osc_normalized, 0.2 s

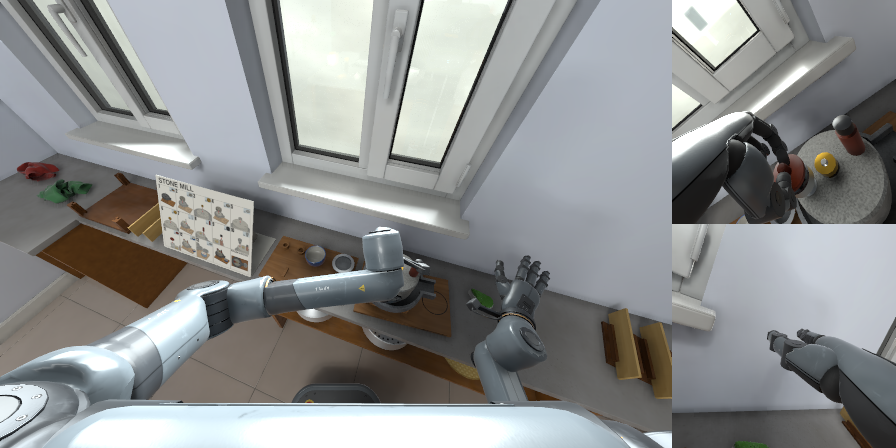R 395 -455 191, 54 -20 -82, 50 -71 50, 47, tips 71 87 86, 34 146 93, 6 155 100, -22 148 93. L 470 -142 231, 4 -3 -100, -95 31 -4, 2, tips 17 -32 107, 25 -55 109, 6 -45 64, -13 -42 57. Base. Head 0 50. Camera 127 0 783, 64 0 -77, 0 -100 0

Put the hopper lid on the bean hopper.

[0.000, 0.000, 0.000, 0.000, 0.000, 0.000, 0.03, 0.000, 0.000, 0.000, 0.000, 0.000, 0.000, 0.000, 0.000, 0.000, 0.000, 0.000, 0.000, 0.007, 0.006, -0.027, 0.014, -0.014, -0.001, 1.00, 0.000, 0.000, 0.000, 0.000, 0.000, 0.000, 0.000, 0.000, 0.000, 0.000, 0.000, 0.000, 0.000, 0.000, 0.000, 0.000, 0.000]
